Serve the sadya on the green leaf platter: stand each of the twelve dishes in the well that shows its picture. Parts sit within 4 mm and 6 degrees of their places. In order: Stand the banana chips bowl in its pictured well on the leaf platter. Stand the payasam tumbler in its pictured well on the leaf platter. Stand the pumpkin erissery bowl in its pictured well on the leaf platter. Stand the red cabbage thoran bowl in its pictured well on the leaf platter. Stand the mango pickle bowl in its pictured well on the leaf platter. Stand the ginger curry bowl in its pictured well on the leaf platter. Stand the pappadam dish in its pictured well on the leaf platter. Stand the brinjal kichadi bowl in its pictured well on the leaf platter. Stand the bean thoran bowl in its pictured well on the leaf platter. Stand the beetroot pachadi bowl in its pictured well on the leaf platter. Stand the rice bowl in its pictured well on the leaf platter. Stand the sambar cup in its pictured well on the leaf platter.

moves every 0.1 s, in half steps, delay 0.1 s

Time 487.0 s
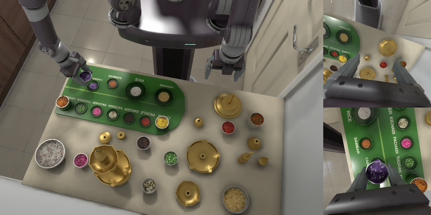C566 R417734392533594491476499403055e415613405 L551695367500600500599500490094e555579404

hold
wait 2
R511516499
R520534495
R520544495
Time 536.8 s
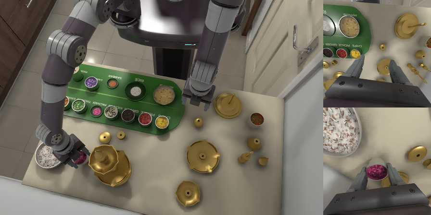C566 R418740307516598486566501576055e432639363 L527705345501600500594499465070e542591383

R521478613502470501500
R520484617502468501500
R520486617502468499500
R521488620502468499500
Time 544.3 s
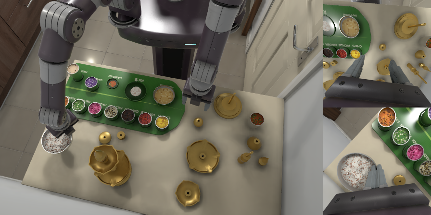C566 R408727334486598515574501567004e436622369 L527705345501600500594499465070e542591383

R582476549500542500500
R582480549500542500500
R582484549501540498500
R584486550501540498500
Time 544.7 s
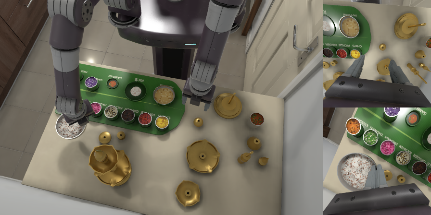C566 R424723344490598519590501543004e444613373 L527705345501600500594499465070e542591383

R584490550500542500500
R583494552500542500500
R582498549499542498500
R582502549499540498500
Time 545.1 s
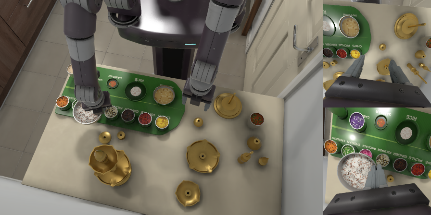C566 R441721353496598521599501516004e452607378 L528705345501600500594499465070e542591383

R582506549500540500500
R582510549500542500500
R580514549501542498500
R580520549501542498500
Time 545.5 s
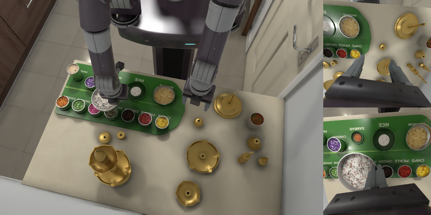C566 R457723363502598520599501487004e459604381 L528705345501600500594499465070e542591383

R576524548501540498500
R566522541500534500500
R552518531500528500500
R534512522500518500500
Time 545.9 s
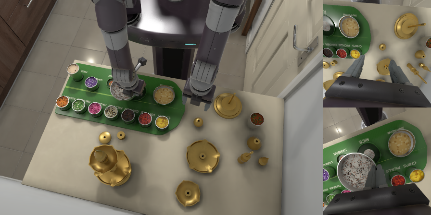C566 R472728372508598519592500460004e467606382 L528705345501600500594499465070e542591383

R517506513500510500500
R507502506
hold
hold
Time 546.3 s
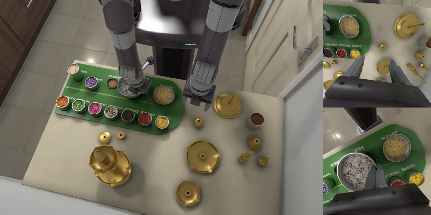C566 R477730375510598518588500452004e470607382 L528705345500600500594499465070e542591383

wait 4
R499498502
hold
hold
R508516510501500502500
R516534517502500507500
R514542516
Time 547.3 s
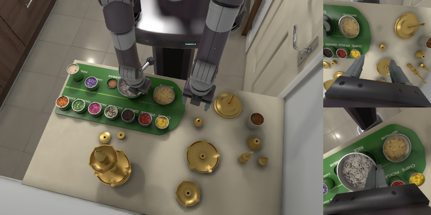C566 R478731375509598519588501452004e470608381 L528705345500600500594499465070e542591383

R510538509
R503530505
R501518504 L499498502
R499508504501500502500
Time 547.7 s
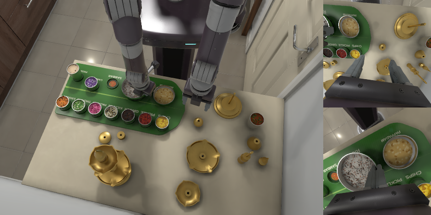C566 R480740377507598519588503452004e474615378 L528705345500600500594499465070e542591383

R499504502500500500516
R499500502500500500500
hold
hold
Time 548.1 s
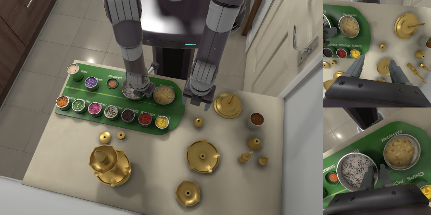C566 R480741377507598520588503452020e474617377 L528705345500600500594499465070e542591383

hold
hold
R499478502500502500500 L518488501502500499510
R493456504500506500500 L541478501507498498500
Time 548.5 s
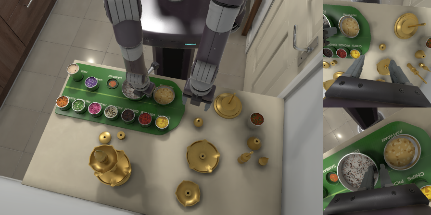C566 R480741377507598520588504452020e474617377 L528705345501600500594499465070e542591383

R470440513500516500500 L568484500509496496500
R444438522500526500500 L590500497511496497500
R424440529500532500500 L604518497514494495500
R416444535502534501500 L609532496516494494500
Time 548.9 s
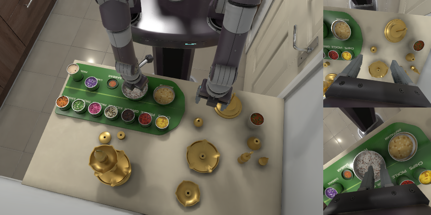C566 R472729380510598518580503441020e467607383 L543703344502600507594501467080e548590382

R412446540501536502500 L606546498514494493500
R411448544501536502500 L602556499514494493500
R412452549501534502500 L600560498514496493500
R413454553501534502500 L600562498514496493500
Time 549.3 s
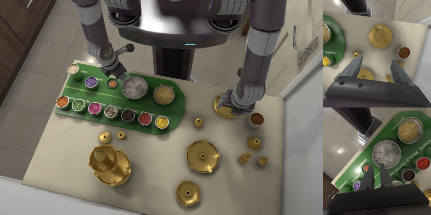C566 R454718388515598515563502422020e453596395 L565713343504598519596501471080e559597372

R413458559503536503500 L600562498514494493500
R418462567503536503500 L598558499514494493500
R420468574503534503500 L587548499512496495500
R424472581503534503500 L571536498510498494500
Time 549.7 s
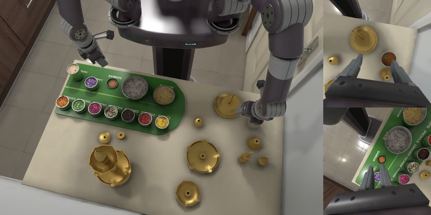C566 R437710400518598510542502409020e444589409 L585726343506595530597501475080e571610362

R428478588504536501500 L546522500505498495500
R432482591504536501500 L525512500
R435488594504534501500
R437492595504534501500
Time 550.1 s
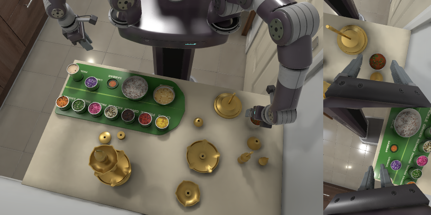C566 R423705416520598506517502402020e439587421 L593730342507594533597501477080e577617359

R445496589504532501500
R451498580503528503500
R464498563503522503500
R475498545502516501500
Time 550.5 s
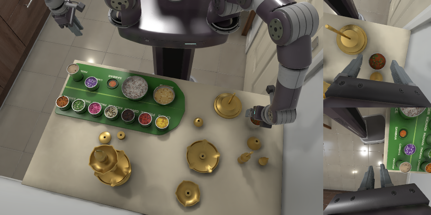C566 R412705433521598502496503400020e433588431 L593730342508594533597500477080e577618359

R487500524
hold
hold
hold
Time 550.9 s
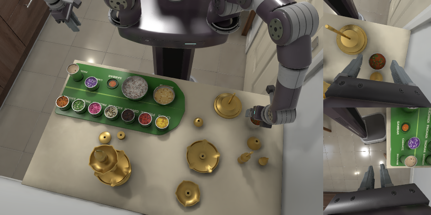C566 R410705437521598501491503400020e431588434 L593730342508594533597500477080e577618359

hold
R499498502
L499500502
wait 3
L501522502
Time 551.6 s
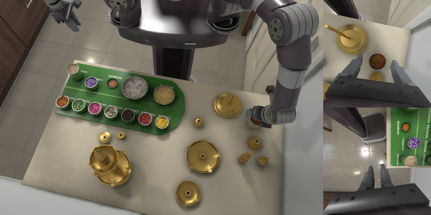C566 R410705437521598502491503400020e431588434 L593730342508594533597500476080e577618358

L505544503
L505558503
L504554501
L502540501501500498500
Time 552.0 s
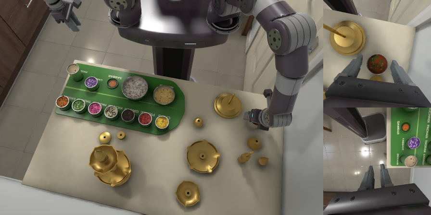C566 R410705437521598501491503400020e431588434 L594739343508594533597500476080e579624356

L500524500
L499512502
hold
hold
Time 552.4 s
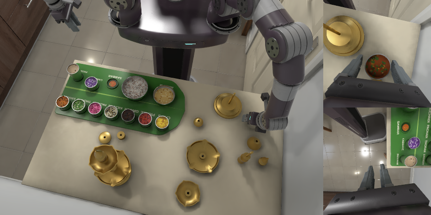C566 R410705437521598501491503400020e431588434 L594744343508594534597500477080e579629354

L499498502500500500466
hold
L500498500
L502498501
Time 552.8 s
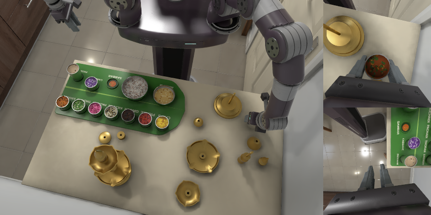C566 R410705437521598502491503400020e431588434 L594744343509594534597500477059e579629354

L502494501
L498476501
L489454503
L462442510500496500500
